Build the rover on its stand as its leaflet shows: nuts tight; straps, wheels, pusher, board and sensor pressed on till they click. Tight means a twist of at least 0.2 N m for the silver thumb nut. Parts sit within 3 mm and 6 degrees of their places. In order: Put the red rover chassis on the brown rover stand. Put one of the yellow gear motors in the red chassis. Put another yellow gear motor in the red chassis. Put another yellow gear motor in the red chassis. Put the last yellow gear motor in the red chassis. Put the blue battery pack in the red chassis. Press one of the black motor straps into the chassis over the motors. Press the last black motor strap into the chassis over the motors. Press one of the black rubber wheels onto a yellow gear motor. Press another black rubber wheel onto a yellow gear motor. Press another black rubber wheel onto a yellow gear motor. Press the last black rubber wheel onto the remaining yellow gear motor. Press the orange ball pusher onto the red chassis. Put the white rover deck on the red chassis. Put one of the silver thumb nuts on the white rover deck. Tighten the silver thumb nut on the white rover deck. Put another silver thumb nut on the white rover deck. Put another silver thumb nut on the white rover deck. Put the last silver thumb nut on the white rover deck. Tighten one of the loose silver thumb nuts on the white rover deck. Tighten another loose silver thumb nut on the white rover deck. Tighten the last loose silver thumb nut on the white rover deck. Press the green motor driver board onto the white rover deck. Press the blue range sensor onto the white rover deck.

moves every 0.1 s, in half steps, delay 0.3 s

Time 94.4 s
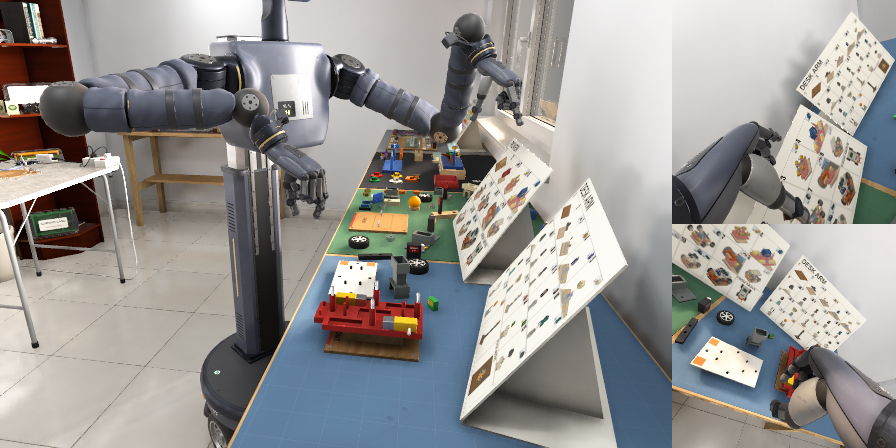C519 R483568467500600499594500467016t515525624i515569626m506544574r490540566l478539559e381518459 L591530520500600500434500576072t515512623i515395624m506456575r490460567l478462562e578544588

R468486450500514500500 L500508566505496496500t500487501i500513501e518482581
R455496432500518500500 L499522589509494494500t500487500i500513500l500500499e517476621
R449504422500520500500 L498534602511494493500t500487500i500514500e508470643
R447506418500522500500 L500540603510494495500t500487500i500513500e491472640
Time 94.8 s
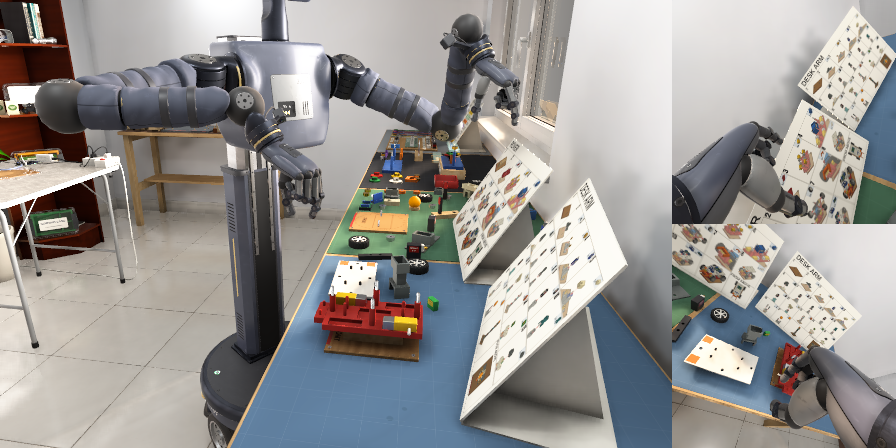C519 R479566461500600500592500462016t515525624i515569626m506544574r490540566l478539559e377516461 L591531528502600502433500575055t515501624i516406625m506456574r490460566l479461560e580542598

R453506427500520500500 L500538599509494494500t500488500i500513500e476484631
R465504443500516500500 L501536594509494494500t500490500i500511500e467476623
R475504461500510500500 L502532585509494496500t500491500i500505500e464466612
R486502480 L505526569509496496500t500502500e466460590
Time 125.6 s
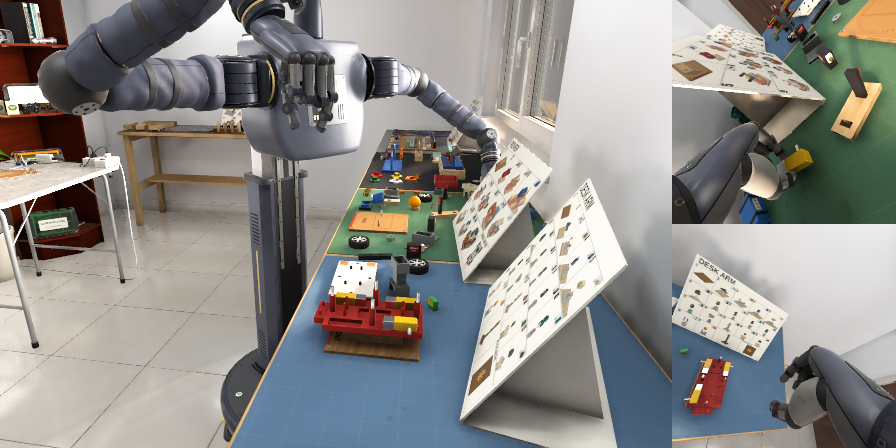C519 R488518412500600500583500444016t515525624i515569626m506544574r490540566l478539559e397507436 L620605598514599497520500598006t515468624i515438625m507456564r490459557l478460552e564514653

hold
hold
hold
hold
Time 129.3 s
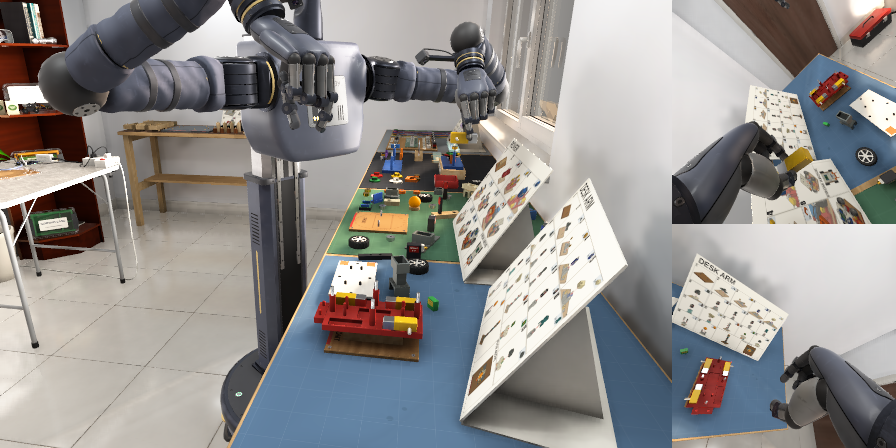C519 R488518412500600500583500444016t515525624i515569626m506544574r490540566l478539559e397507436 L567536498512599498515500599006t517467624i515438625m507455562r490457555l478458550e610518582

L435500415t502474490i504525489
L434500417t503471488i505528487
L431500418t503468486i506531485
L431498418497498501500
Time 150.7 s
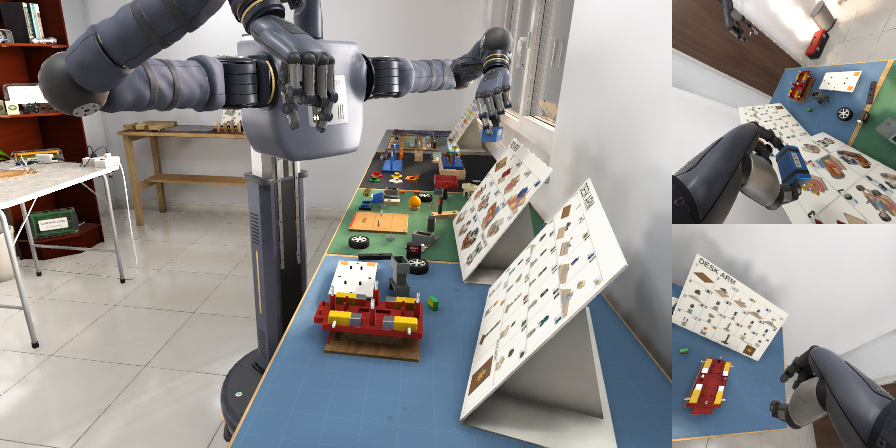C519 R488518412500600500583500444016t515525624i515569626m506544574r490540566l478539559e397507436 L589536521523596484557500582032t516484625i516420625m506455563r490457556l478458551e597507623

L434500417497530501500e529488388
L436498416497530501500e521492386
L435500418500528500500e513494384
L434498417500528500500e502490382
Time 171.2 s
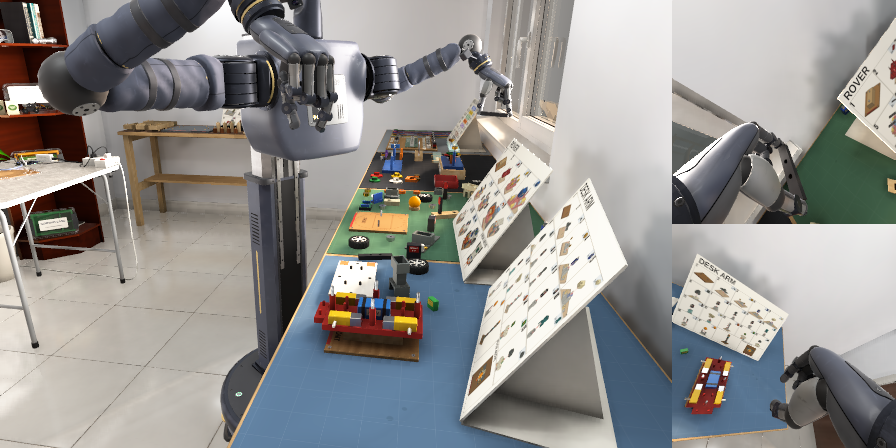C519 R488518412500600500583500444016t515525624i515569626m506544574r490540566l478539559e397507436 L624536616501600500417500556057t515504625i515409627m506455563r490457556l478458551e539520659

L475500395497518501500e539490494
L472500396499518502500e548488490
L471500395500518500500e556488485
L469498397498518499500e558486482
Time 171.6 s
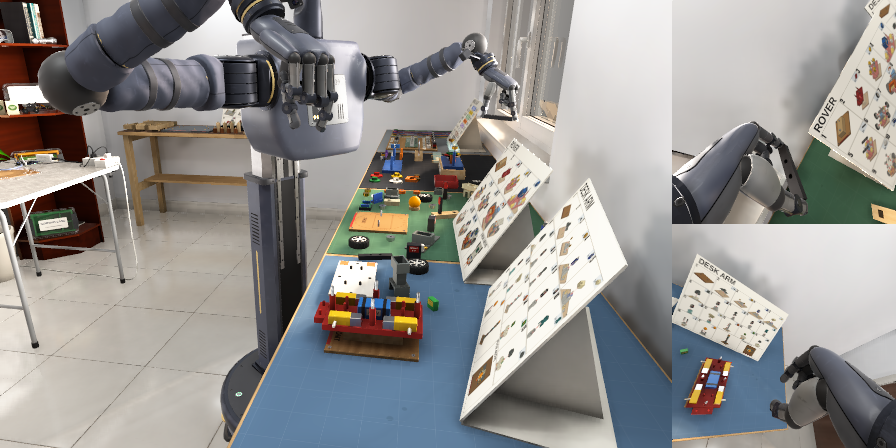C519 R488518412500600500583500444016t515525624i515569626m506544574r490540566l478539559e397507436 L620536595502600500425501566057t516504625i514409627m506455563r490457556l478458551e545520658

L466500399498518499500e560484478
L464500398500518500500e571484473
L461500399500518500500
L461500399497518501500t501460498
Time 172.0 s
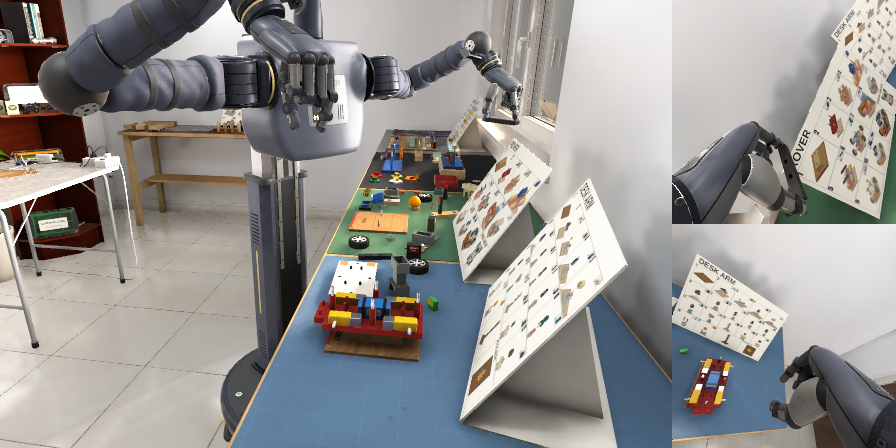C519 R488518412500600500583500444016t515525624i515569626m506544574r490540566l478539559e397507436 L613536573501600500434501575057t516504625i514409627m506455563r490457556l478458551e556517655

L460498400497516501500
L459500409500514500500
L473500444498510499500
L490500482
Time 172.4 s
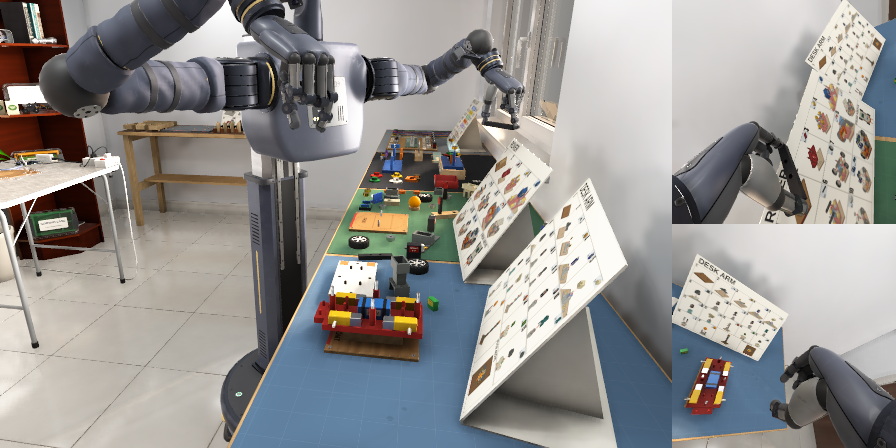C519 R488518412500600500583500444016t515525624i515569626m506544574r490540566l478539559e398508435 L605536550501600499445502583057t516504625i514409627m506455563r490457556l478458551e573512648

hold
Lt500461498i502527500
hold
L501500498
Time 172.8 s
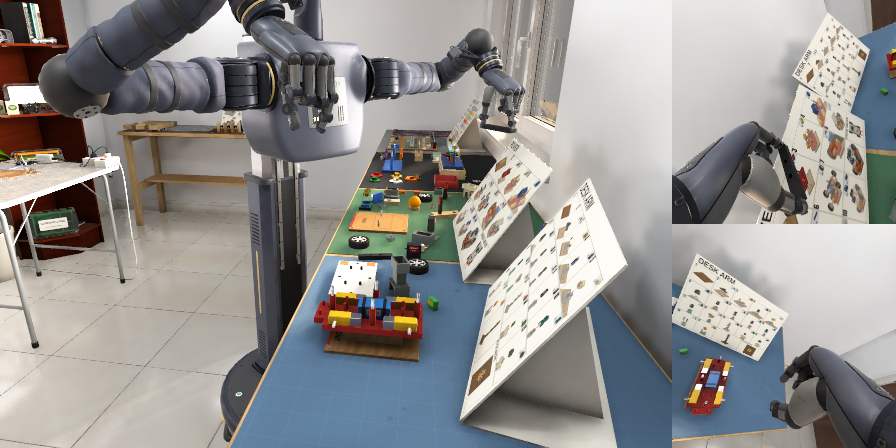C519 R488518412500600500583500444016t515525624i515569626m506544574r490540566l478539559e398508435 L600536540502600499450502587057t516504625i514408627m506455563r490457556l478458551e583510640

L502500497
hold
hold
hold
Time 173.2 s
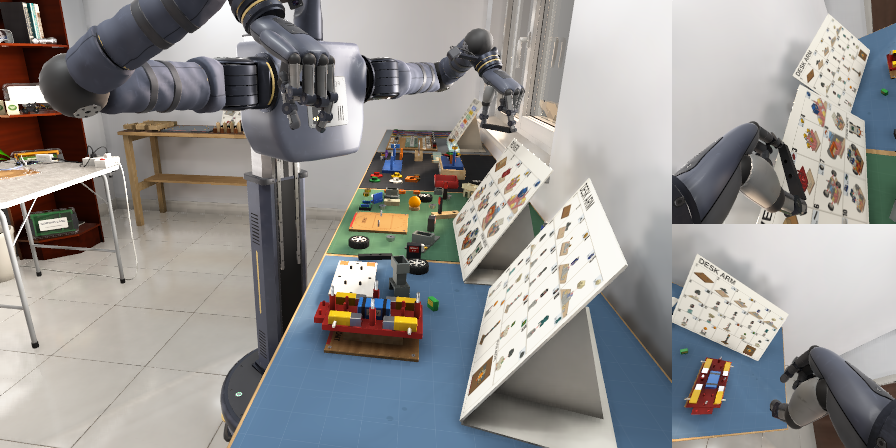C519 R488518412500600500583500444016t515525624i515569626m506544574r490540566l478539559e398508435 L600536540502600498450502587057t515504624i515408627m506455563r490457556l478458551e583510640

hold
L481500458500506500500
L460500417500514500500
L448500400500518500500e576480406
L447500402500516500500e569478399
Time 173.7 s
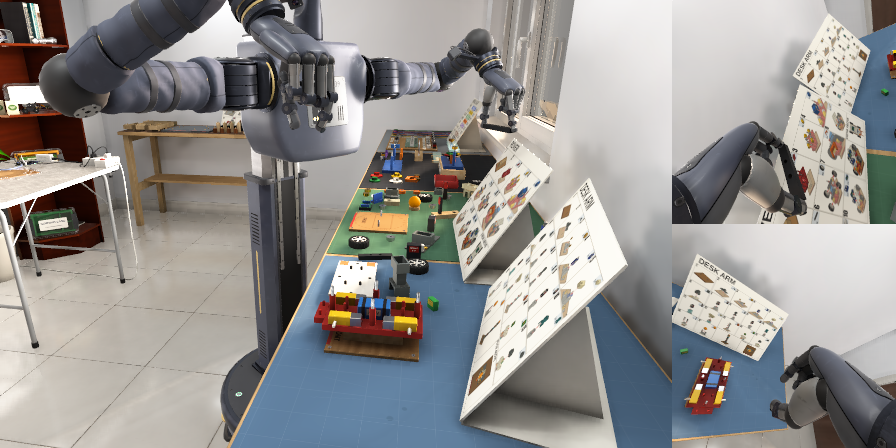C519 R488518412500600500583500444016t515525624i515569626m506544574r490540566l478539559e398508435 L599536537502600498451502587057t515504624i515408627m506455563r490457556l478458551e586509637

L445500405500516500500e562478395
L446500408500516500500e552480384
L443498409498516499500e542484385
L442500408498516499500e533488384
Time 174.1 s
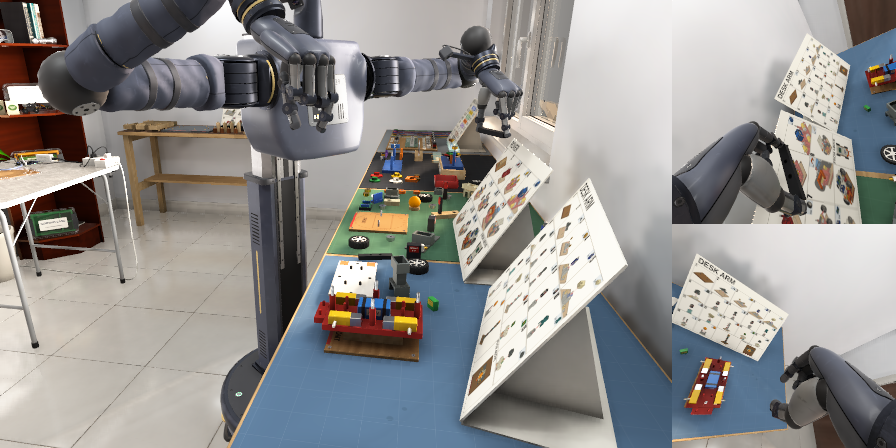C519 R488518412500600500583500444016t515525624i515569626m506544574r490540566l478539559e397507436 L589536518501600499462502592057t515504624i515408627m506455563r490457556l478458551e599506621

L441500410498516499500e523488383
L439500411497516501500t502460498i501526500e512488385
L439500411499514502500e504486387
L439498411500514500500
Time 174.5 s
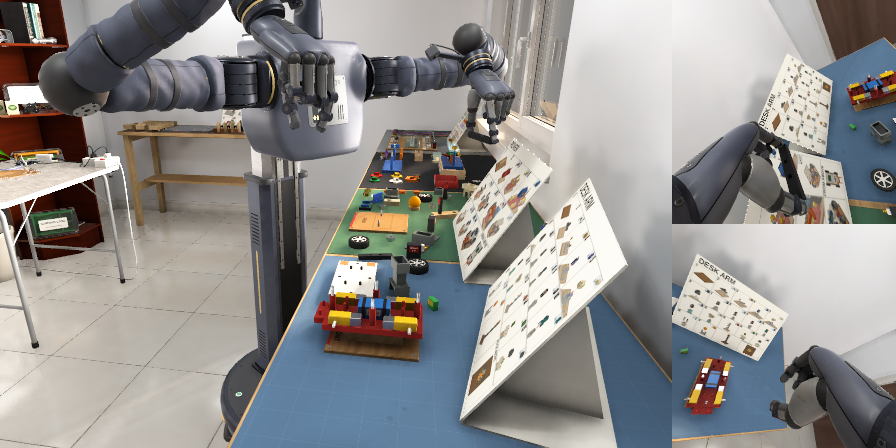C519 R488518412500600500583500444016t515525624i515569626m506544574r490540566l478539559e397507435 L576536498502600498473502596057t515504624i515408627m506455563r490457556l478458551e608502595

L439498411498516499500
L438500410498516499500
L438500413497516501500
L438500413497516501500e466494406
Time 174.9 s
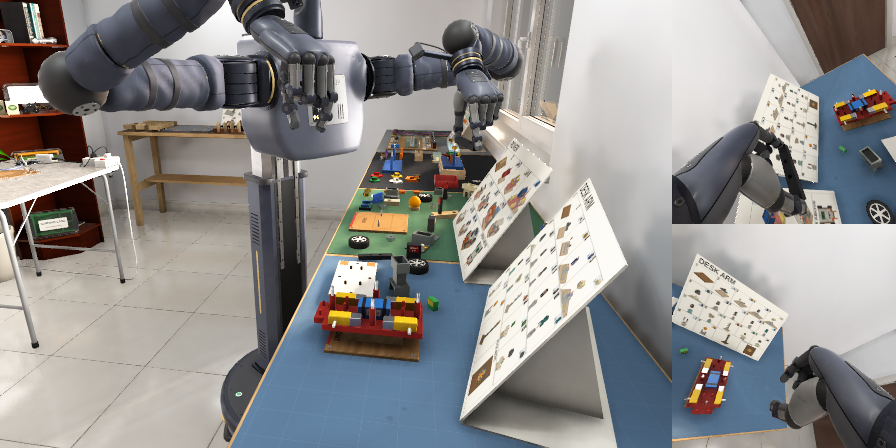C519 R488518412500600500583500444016t515525624i515569626m506544574r490540566l478539559e397507436 L561536476501600498486502599057t515503624i515408627m506455563r490457556l478458551e608499563

L439500411498514499500e461492410
L439500411498514499500e454496411
L439500411497516501500e451500419
L440504414497516501500
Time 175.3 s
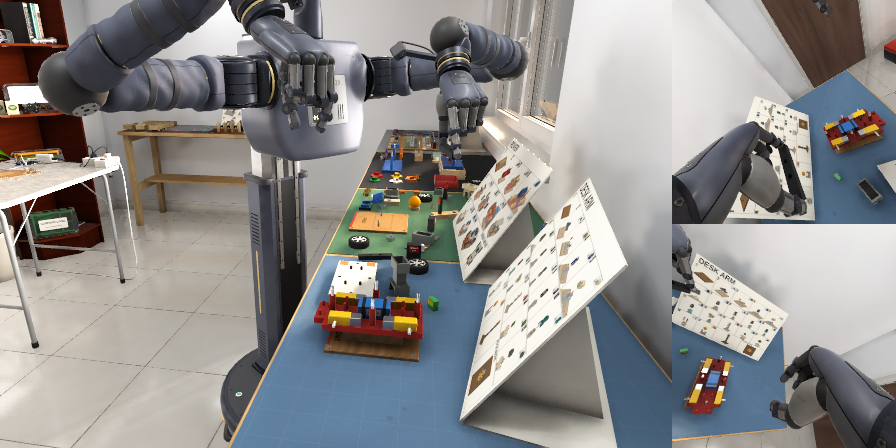C519 R488518412500600500583500444016t515525624i515569626m506544574r490540566l478539559e397507436 L549536458501600498497502600057t515503624i515408627m506455563r490457556l478458551e603498546

L448522421497514501500
L456544431497512501500
L470564449498508499500
L483576466500504500500
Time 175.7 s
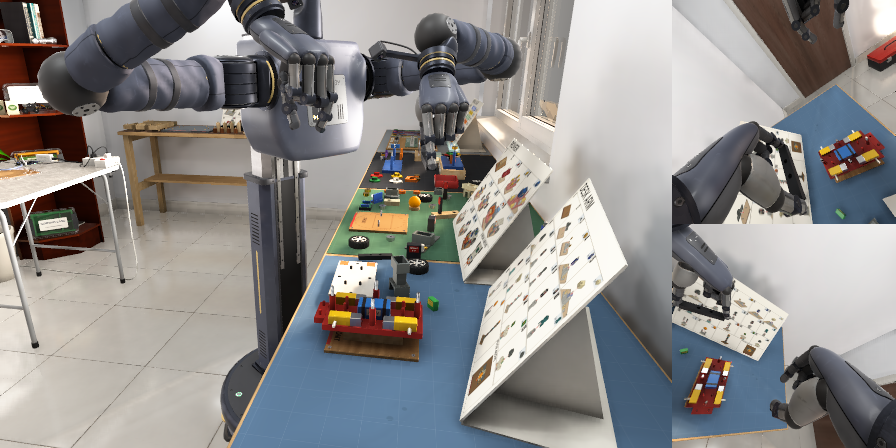C519 R488518412500600500583500444016t515525624i515569626m506544574r490540566l478539559e397507436 L534538437501600497509503600056t515503624i515408627m506455563r490457556l478458551e589499524

L493582481499504502500t503460498i501526500e489544487
L496584488e494540494
L497582489
L497582489498502499500
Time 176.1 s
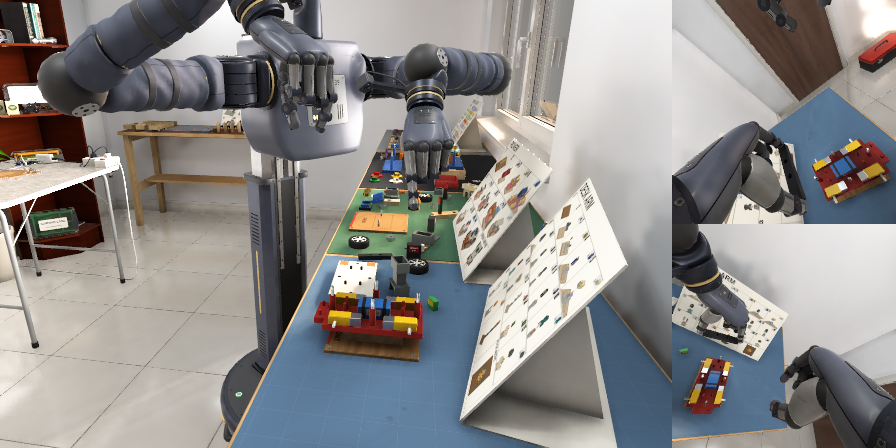C519 R488518412500600500583500444016t515525624i515569626m506544574r490540566l478539559e397507436 L529554428500600498514502599056t515503624i515408627m506455563r490457556l478458551e583508517

L495582490
L495584490
L495578492499502502500
L497574493e487536499
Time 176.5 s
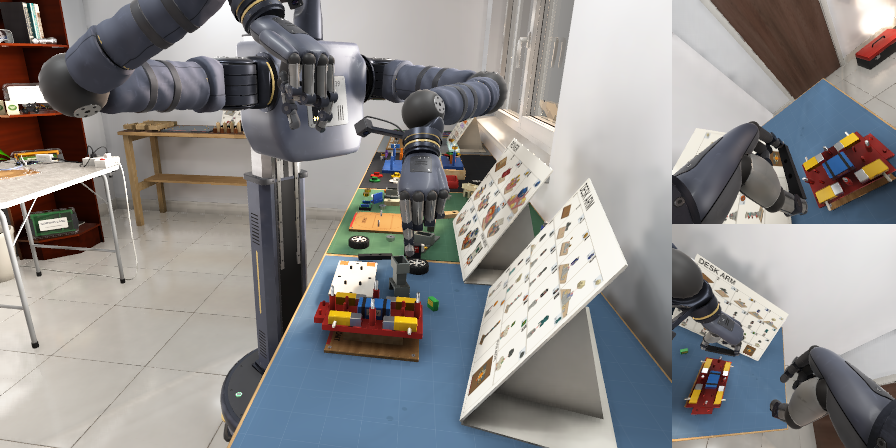C519 R488518412500600500583500444016t515525624i515569626m506544574r490540566l478539559e398507435 L528572426501600497516503599056t516503625i515408627m506455563r490457556l478458551e581518515

L499564497
L500552500
L500530500
hold
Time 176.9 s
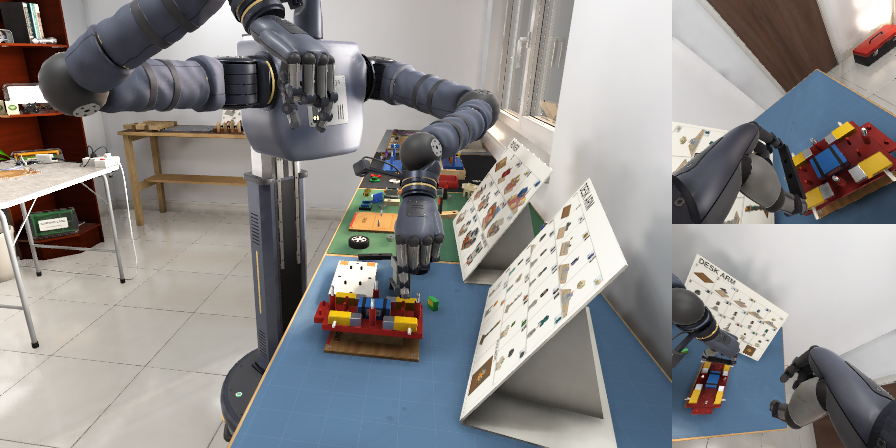C519 R488518412500600500583500444016t515525624i515569626m506544574r490540566l478539559e397507436 L527588424500600497517503599056t516503625i515408627m506455563r490457556l478458551e577527515

hold
hold
hold
hold
L501498503
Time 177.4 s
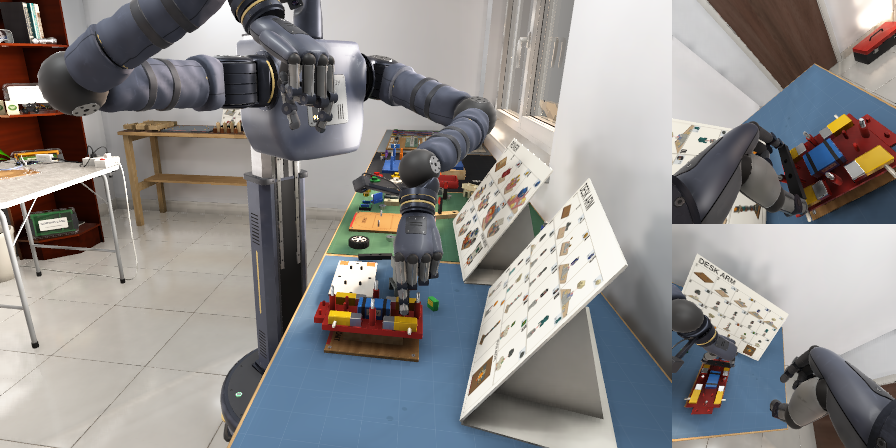C519 R488518412500600500583500444016t515525624i515569626m506544574r490540566l478539559e397507436 L527592424500600496517503599056t516503625i515408627m506455563r490457556l478458551e577529515

hold
hold
Lt501460498
hold
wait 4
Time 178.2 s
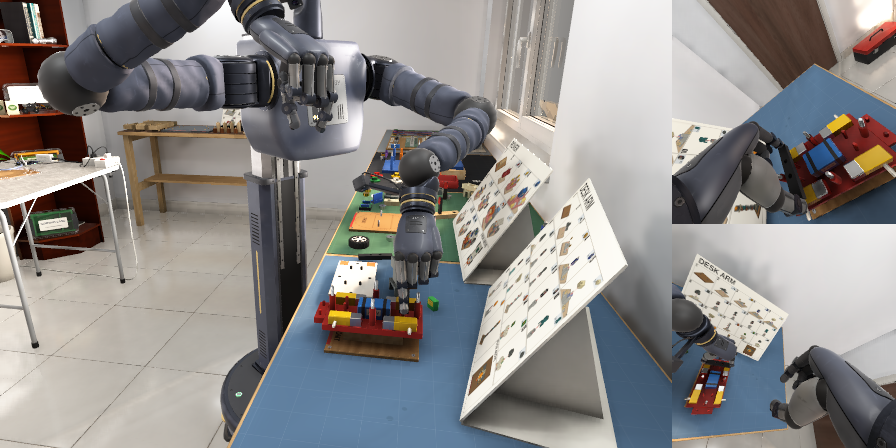C519 R488518412500600500583500444016t515525624i515569626m506544574r490540566l478539559e397507436 L527592425500600496517503599056t515503625i515408627m506455563r490457556l478458551e577529515

L499506502498502499500
L496512502496502500500
L498514503
L501514503
L502514501
L500514500
L500512500
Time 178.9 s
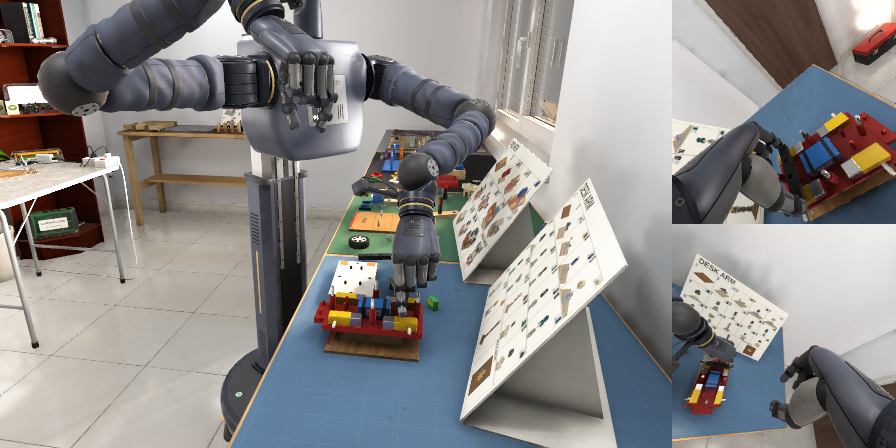C519 R488518412500600500583500444016t515525624i515569626m506544574r490540566l478539559e397507436 L527594425500600495518505598056t515503625i515408627m506455563r490457556l478458551e577531516

L500512500
L499512502
hold
L502506501
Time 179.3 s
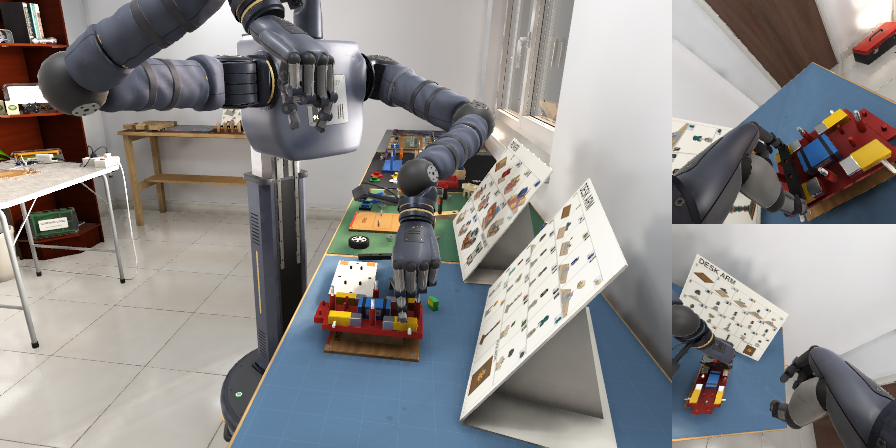C519 R488518412500600500583500444016t515525624i515569626m506544574r490540566l478539559e397507436 L527596425500600494518506598057t515503624i514408627m506455563r490457556l478458551e576532516

L502502501
L500498500
L500494500
L499494502
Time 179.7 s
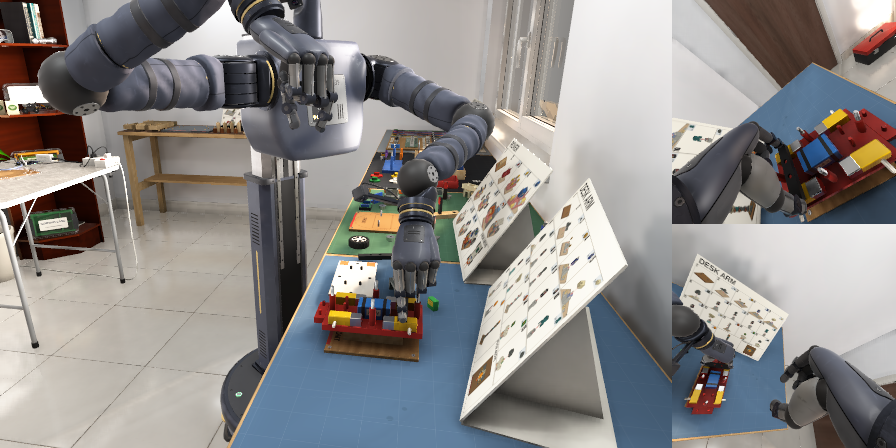C519 R488518412500600500583500444016t515525624i515569626m506544574r490540566l478539559e397507436 L527596425500600494518506598056t515503624i514408627m506455563r490457556l478458551e577532516

hold
hold
Lt502459498i502525500
hold
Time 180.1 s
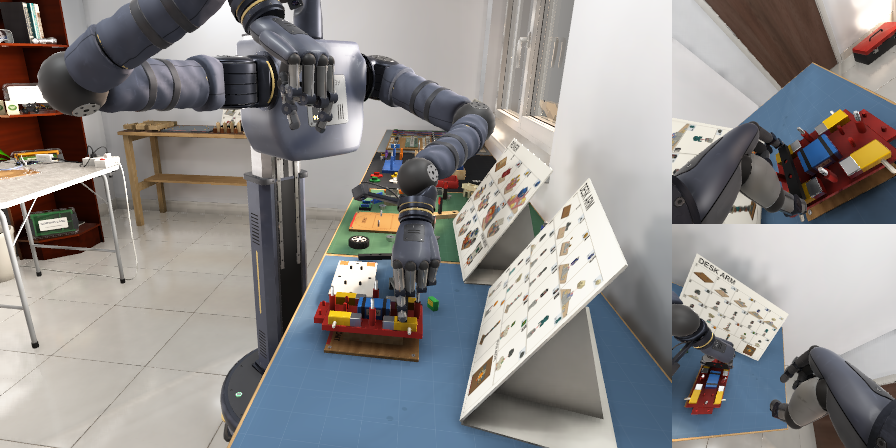C519 R488518412500600500583500444016t515525624i515569626m506544574r490540566l478539559e397507436 L527596425500600494517505598056t515503625i514408627m506455563r490457556l478458551e577532516

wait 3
Lt500480501i500512501
Lt500501500i500499500
Lt500501500i500498500
Lt500502500i500498499
hold
hold
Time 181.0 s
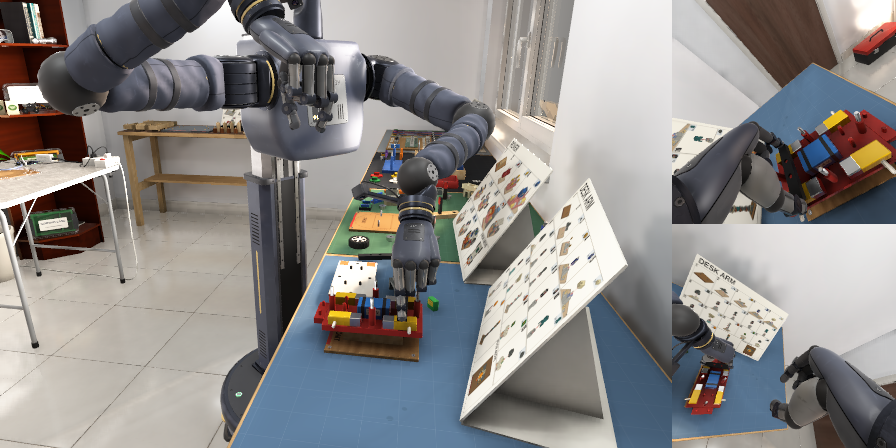C519 R488518412500600500583500444016t515525624i515569626m506544574r490540566l478539559e397507436 L527595425500600494517506598058t515504624i515407627m506455563r490457556l478458551e577532516

Li500497499
L502500501
Li500496499
hold
Li500495499
hold
Li500497499
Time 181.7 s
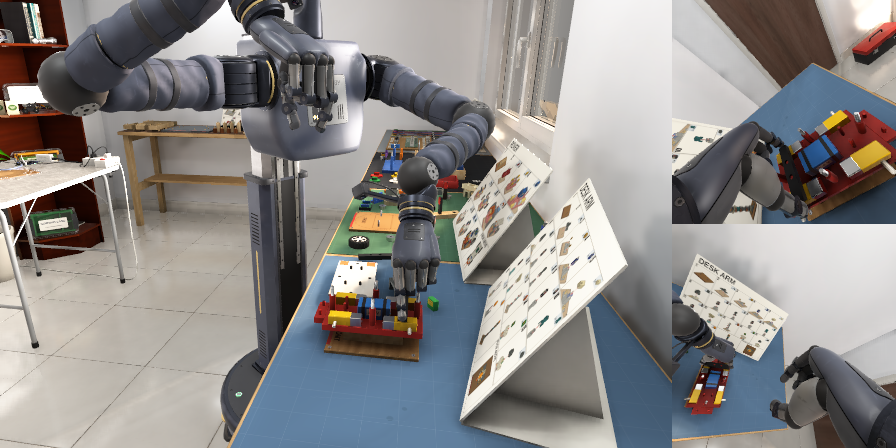C519 R488518412500600500583500444016t515525624i515569626m506544574r490540566l478539559e397507436 L527595425500600494518505598060t515506624i515407627m506455563r490457556l478458551e577532516

Li500503500
Li500504501
hold
hold
